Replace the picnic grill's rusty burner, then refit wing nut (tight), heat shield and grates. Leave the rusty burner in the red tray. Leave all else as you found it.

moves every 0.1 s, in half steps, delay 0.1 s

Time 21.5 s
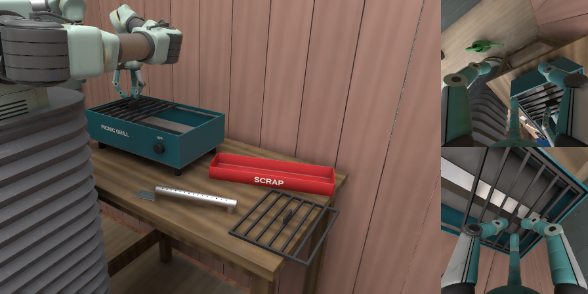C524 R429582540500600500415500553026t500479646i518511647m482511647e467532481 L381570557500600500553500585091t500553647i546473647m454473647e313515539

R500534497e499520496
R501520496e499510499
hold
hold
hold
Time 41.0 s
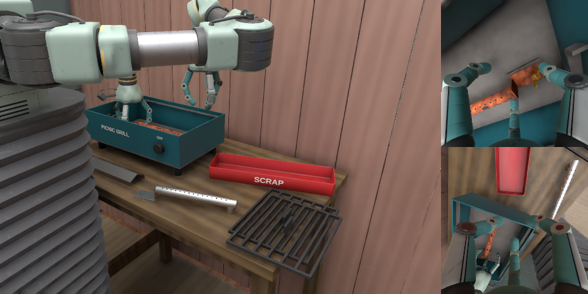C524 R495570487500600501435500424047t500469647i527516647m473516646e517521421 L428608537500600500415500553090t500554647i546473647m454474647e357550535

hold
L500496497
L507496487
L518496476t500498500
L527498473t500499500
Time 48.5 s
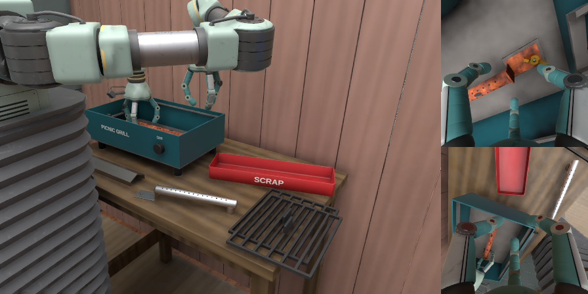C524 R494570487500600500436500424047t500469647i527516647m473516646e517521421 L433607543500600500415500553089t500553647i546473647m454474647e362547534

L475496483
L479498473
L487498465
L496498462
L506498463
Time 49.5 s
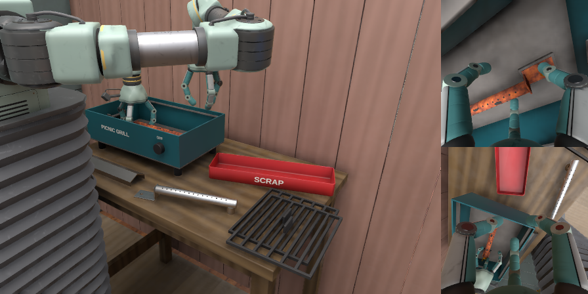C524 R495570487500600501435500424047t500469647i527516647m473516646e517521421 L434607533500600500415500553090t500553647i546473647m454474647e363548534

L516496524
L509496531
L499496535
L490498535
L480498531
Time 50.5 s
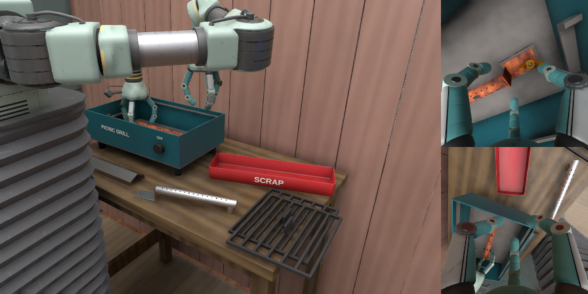C524 R494570487500600501436500424047t500469647i527516647m473516646e517521421 L431607542500600500415500553090t500553647i546473647m454474647e360547535

L486498466
L493498462
L499498467
L501496476
L500490486e507508496
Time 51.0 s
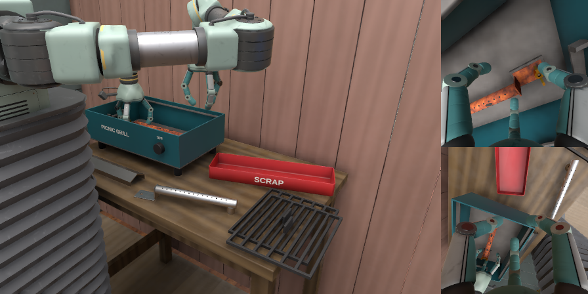C524 R495570487500600501435500424047t500469647i527516647m473516646e517521421 L430607535500600500415500553090t500553647i546473647m454474647e359548535

L499480493e507498499
L497466497
L499454499
L497458500
L497468500
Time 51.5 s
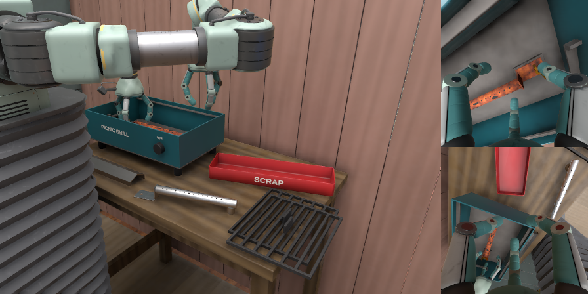C524 R495570487500600501435500424047t500469647i527516647m473516646e517521421 L430600534500600500415500553090t500553647i546473647m454474647e359545536

L497482500
hold
hold
hold
L493496504501492501500t500492500i493504500m507504500
L489498511503482503500t500488500i490506500m510506500
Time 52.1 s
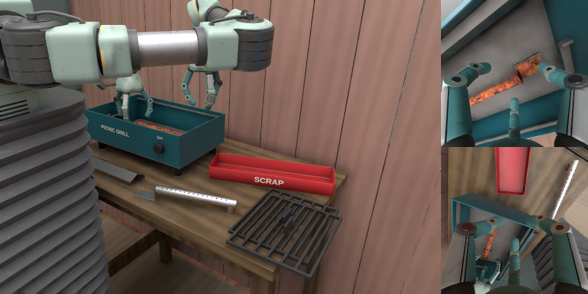C524 R495570487500600501435500424047t500469647i527516647m473516646e517521421 L430598534500600500415500552087t500552647i545474647m456474647e359543536

L483498517504472504500t500488500i490506500m510506500
L480500523506466506500t500488500i490506500m510506500
L479500524506462506500t500488500i490506500m511506500e499484504
L477500525506460506500t500488500i489506500m511506500e496486504
L477498525507460504500t500487500i489506500m511506500
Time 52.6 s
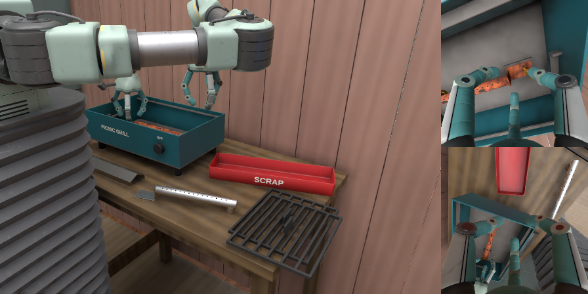C524 R495570487500600501435500424047t500469647i527516647m473516646e517521421 L426599540495600504404495528049t500532647i529483647m472483647e358541537

L477500523506462506500t500494500i490506500m509506500
L480500520506468506500t500494500i495503500m505503500
L484500516504476504500t500498499i498501499m502501499
L490498510503484503500t500492498i493504497m507504497
Lt500499500i499501500m501501500
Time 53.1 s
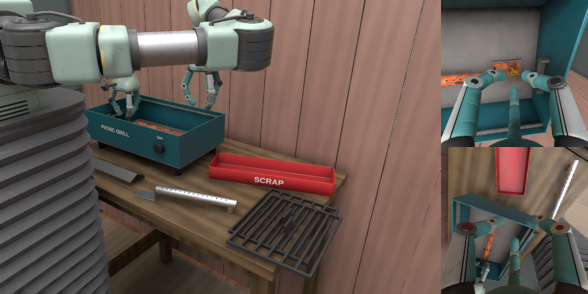C524 R495570487500600501435500424047t500469647i527516647m473516646e517521421 L422599544491599506401490505029t500522646i520488646m481489646e357541537

Lt500496499i494504498m506504498
L497498500501498499500t500502501i502499501m498499501
hold
hold
L496498499500500500500
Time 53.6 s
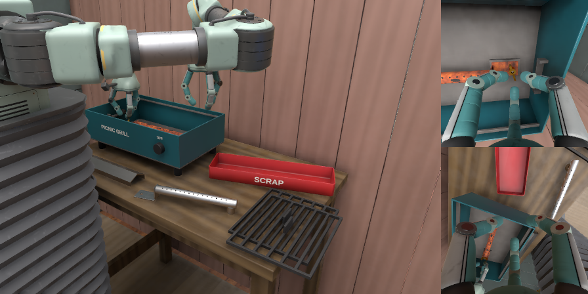C524 R495570487500600501435500424047t500469647i527516647m473516646e517521421 L422599544491599506401490503027t500521647i519489646m481489646e357541537

Lt500501500
hold
L499498499500502500500
L499502499499510501500
L499508499499520501500
L496518499499528501500
L496524499496532501500
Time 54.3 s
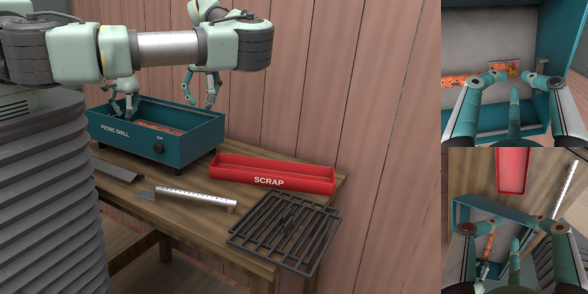C524 R495570487500600501435500424047t500469647i527516647m473516646e517521421 L422601544490599506401489513028t500522646i519489646m481489646e357541537

L496530499497524500500
L499532499
L499530499500504500500
L499524499
L499514499e506502497
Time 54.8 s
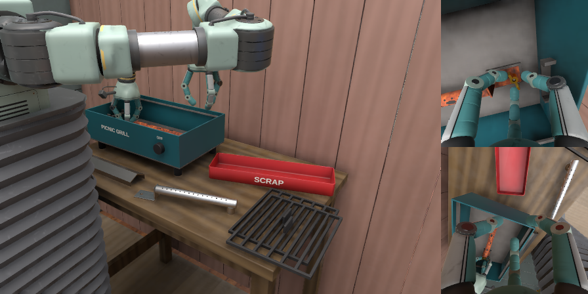C524 R495570487500600501435500424047t500469647i527516647m473516646e517521421 L422608544490599506404489524028t500522646i519489646m481489646e357545536

L497508497e506494500
hold
L496500499
hold
hold
Lt500496500i497502500m503501500
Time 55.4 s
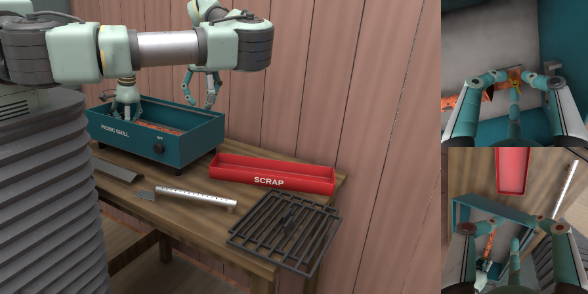C524 R495570487500600501435500424047t500469647i527516647m473516646e517521421 L422609544490599506404489524028t500522646i519489646m481489646e357544537

Lt500495500i492505500m508504500
Li494503500m504502500
Lt500495500i496502500m504502500
Lt500495500i501499500m504503500
Lt500498499i496503498m504503498
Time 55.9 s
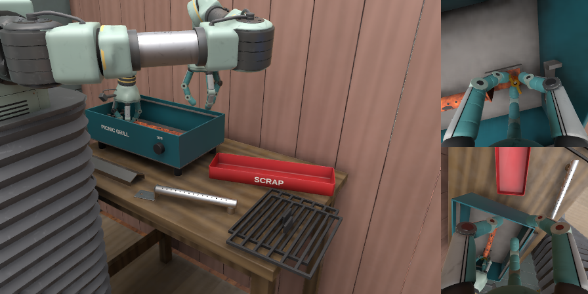C524 R495570487500600501435500424047t500469647i527516647m473516646e517521421 L422609544490599506404489524016t500515647i514491647m486491647e357544537

Lt500491494i485509491m514509491
Lt500483489i475516483m523514483
R496498501 Lt500480488i475516481m525516481
R487502507 L497492500t500476485i473517477m528518476
R477508517500498500500 L497486500t500475483i472518475m529519474
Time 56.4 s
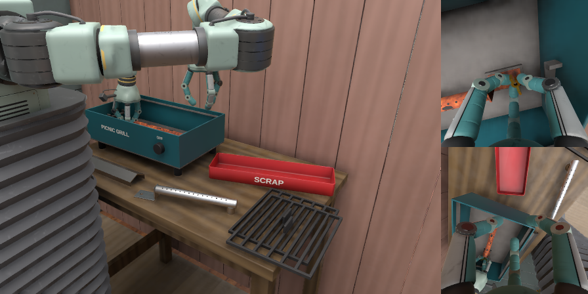C524 R494570487500600501435500424047t500469647i527516647m473516646e517521421 L422609544490599506404489524009t500513645i509494644m490493645e357544537

R458520534500496500500 L497480500i472518476
R438530551500494500500 L497472500t500475484m529519475
R419540567499492499500 L496456499t500475484m529520474
R410544574500492497500 L496436499t500475483i471518475m530521473
R407548576501490499500 L497410500
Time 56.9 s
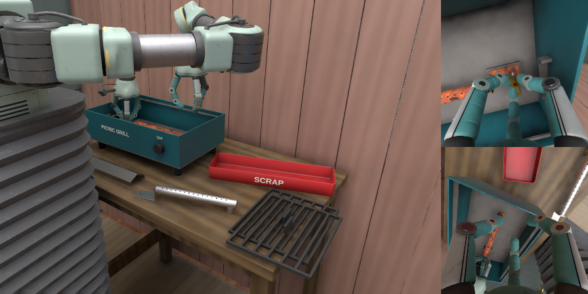C524 R481578499500600500439500421047t500469647i527516647m473516646e511525437 L422602544490599506404489524008t500513644i509494644m490492645e357539538

R407548576501492501500 L497392508499496499500m529521473
R407548576501492501500 L496388527497488494500
R408548575500492500500 L492396548496480490500
R414548572501490499500 L487416564494476489500
R422546564501492499500 L486436568493474487500
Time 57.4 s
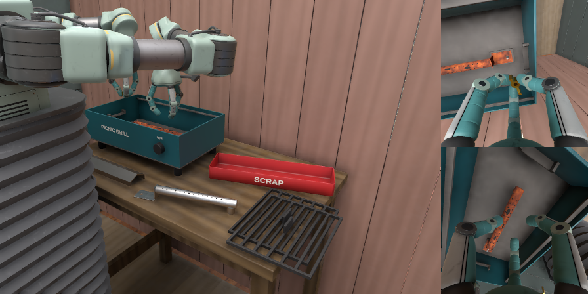C524 R460589517500600500445500417047t500469647i527516647m473516646e498533457 L421579552495600503401494514008t500513644i509494644m490493645e354525540

R443536545 L487458558496478490500t500474483i472519475
R466526525 L492474540497486492500
R486514511 L496484518499492496500
R494504503 L500492506
R499500499501498501500
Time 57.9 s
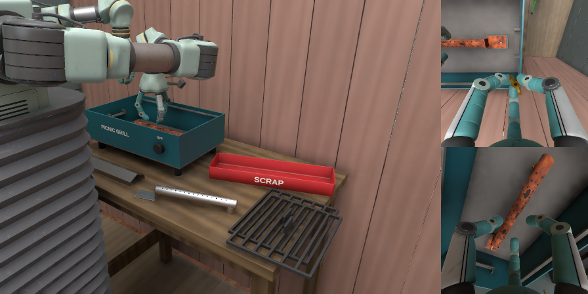C524 R452596524501600500446500416047t500469647i527516647m473516646e490536464 L419574561500600499400500503008t500513644i509494644m490493645e352523540

hold
Li473519476m529522473
hold
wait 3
R501496496 L500496494
hold
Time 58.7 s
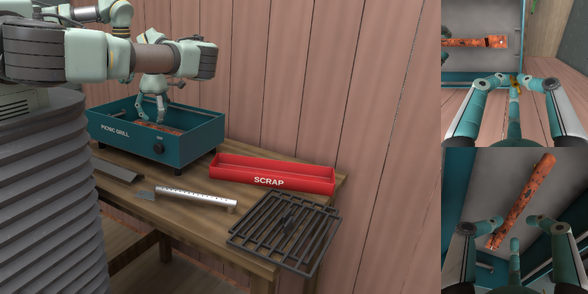C524 R452596524500600501447500415047t500469647i527516647m473516646e491537464 L420574561500600500400500503008t500513645i509494644m490493645e352523540

Lt500475483i474519477m528522474
hold
hold
R500510497 Lt500473482m528522473
R500522497
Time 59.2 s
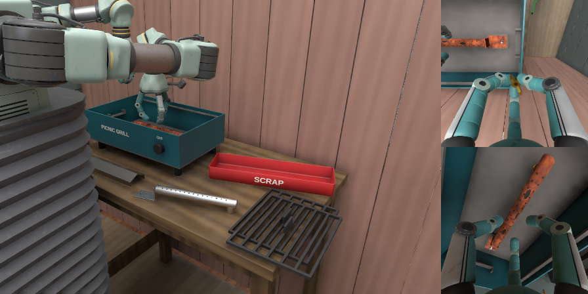C524 R453596524500600501447500415047t500469647i527516647m473516646e491537464 L420574560500600500400500503008t500514645i509495644m490494644e352523540

R500536497
R500540497 L500498497
R500538497
R500532497
R499518499
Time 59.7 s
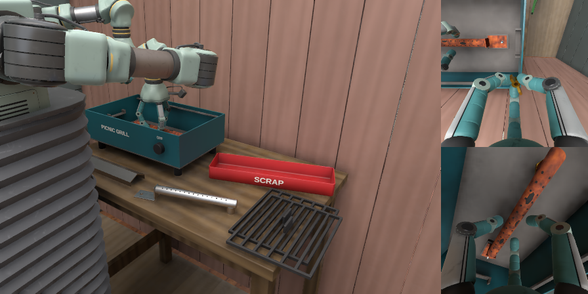C524 R453605523500600500447500415047t500469647i527516647m473516646e490542463 L420574560500600500400500503008t500514645i509495644m489494644e353523540

hold
hold
hold
Rt500504500i496498500m503498500
Rt500512500i490494500m510494500 Li475518478m528523473
Rt500512500i490494500m510494500
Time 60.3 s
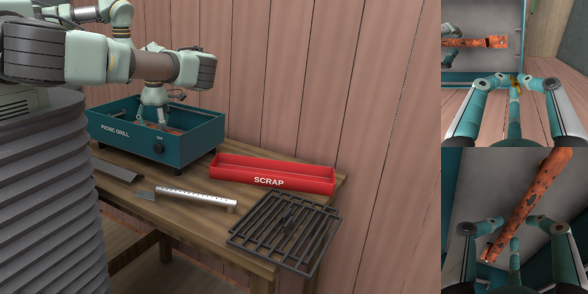C524 R453606523500600501447500415039t500473647i524514647m476514647e490543463 L420574560500600500400500503008t500514645i509495644m489494644e353523540

Rt500502500i498499500m502499500
Rt500508496i489493494m511493494
Rt500520489i475485483m524485484
R500498497t500530481i465479471m534479472
Rt500530481i472481475m528481476
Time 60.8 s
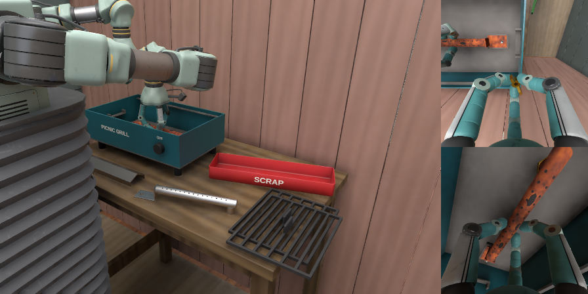C524 R453606523500600500447500415014t500478646i505510640m494510640e490543463 L420574560500600500400500503008t500514645i509495644m489494644e353523540

R500494497t500533480i479480480m522480480 Li476518479
R500484497t500532481
R499472499i479480480m522480479
R499454499
R501436496
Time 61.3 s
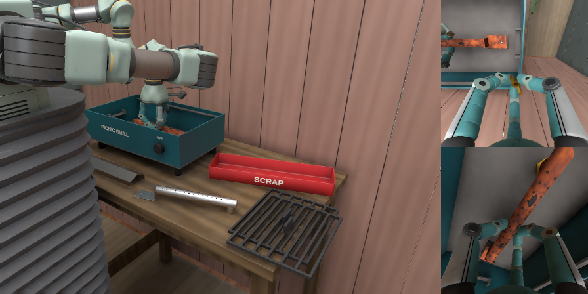C524 R453602523500600500447500415014t500479645i504511640m494511641e490540463 L420574560500600500400500503008t500514645i509495644m489494644e352523540

R514414492500498500500t500530482i480480480m521480479
R530400482500496500500
R549394473500494500500t500529483i480480481m521481481
R568400463500494500500 Lt499473481i477519480m527523473
R588418455499492499500
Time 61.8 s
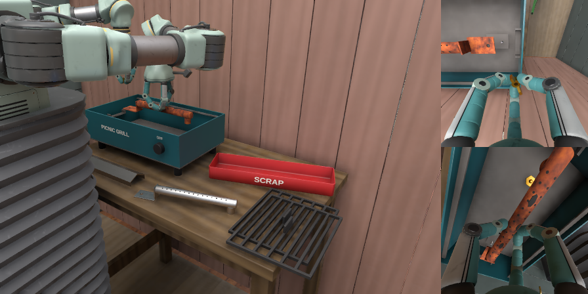C524 R463580519500600501450501413014t500479645i504511641m494511641e497526458 L420574560500600500400500503008t500514645i509495644m489494644e352523540

R600440448500490500500i481481481
R610464443500490500500t500528484i481481482m520481481e554478424
R615482442500490500500i482481482e549490422 Lt499471480i476518479m528523472
R615492442499490499500m519482482e544496422
R615496442499488499500t500528485i482481483
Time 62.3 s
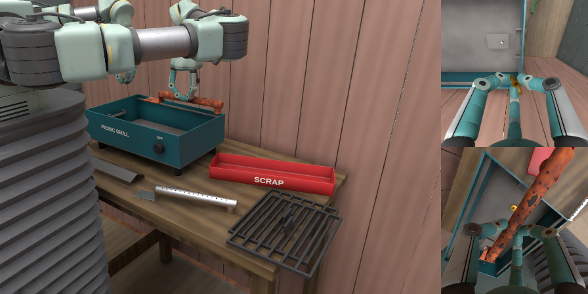C524 R485574507500600501456501410014t500479645i504511641m494511641e509520441 L420574560500600500400500503008t500514645i509495644m490494644e353523540

R615496442500488500500
R615496442500490500500
R616496441500490500500t500527485i483482483m518482483
R615496442500490497500i483482484
R615496442500490497500t500526485i484482484m517483484 Lt499471480i477519480m528524472
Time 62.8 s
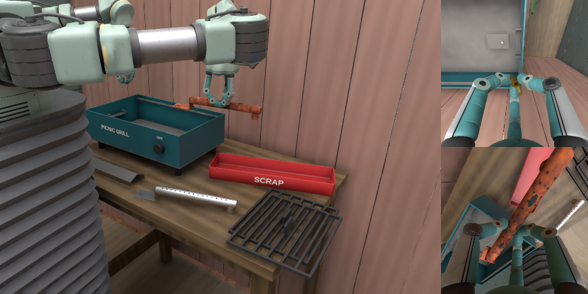C524 R512574495500600501464500407014t500479645i504511641m494511641e516518423 L420574560500600500400500503008t500514645i509495644m490494644e353523540

R615498442500490497500t500526486i484482485
R613500443500490500500m517483485
R609510445500488500500
R589544453
R568580463500492497500i485483485
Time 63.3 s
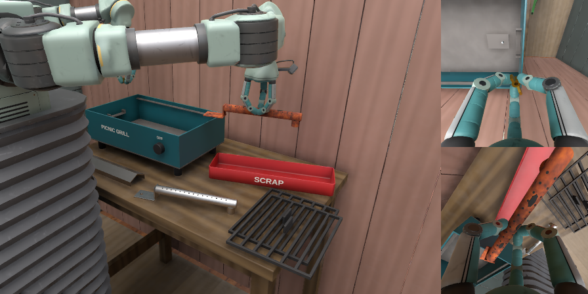C524 R537577482500600501472500404014t500479646i504511641m494511641e519519413 L420574560500600500400500503008t500514645i509495644m490494644e353523540

R552606473 Lt499471480i477518481m527524473
R545612477501496499500t500525486
R541612479501496499500m516483485
R533608482
R521600487t500526486m517483485
